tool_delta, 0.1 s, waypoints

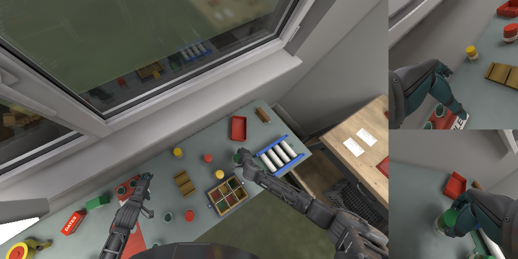R 290 911 161, -1 100 -1, 24 1 97, 45, tips 15 15 124, 24 75 125, 6 75 125, -10 41 65. L -241 821 -15, 0 100 0, 0 0 -100, 96, tips 15 12 123, 21 -106 124, 4 -106 125, -13 -107 122. Base. Head 0 69. Camera 1774, 0 93 36, 100 0 0

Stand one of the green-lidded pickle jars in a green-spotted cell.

R499501500500500500485t503535491i498482496m499484495r500500497 L499500499 B500500500
